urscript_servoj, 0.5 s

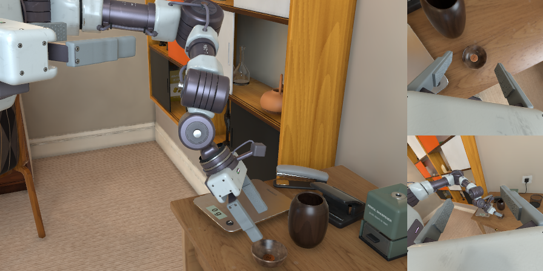R joints 43 44 -1 133 -61 19 -84, 425 -75 496, 19 98 -7, 98 -20 -6, 104. L joints 83 39 -111 108 -54 -47 -20, 571 223 94, 56 8 -82, 15 -99 1, 94. Torso joints 754. Camera 737 -490 582, -34 86 -38, 93 37 0
servoj([0.7467, 0.7659, -0.0212, 2.3275, -1.0688, 0.3257, -1.4644]) # right
rq_move(0) # right
servoj([1.4451, 0.6866, -1.9430, 1.8865, -0.9500, -0.8119, -0.3531]) # left
rq_move(25) # left
set_torso([0.754])

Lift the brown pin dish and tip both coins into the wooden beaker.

servoj([0.7457, 0.7656, -0.0204, 2.3288, -1.0678, 0.3259, -1.4636]) # right
servoj([1.4336, 0.6437, -1.9535, 1.8432, -0.9699, -0.8248, -0.3019]) # left
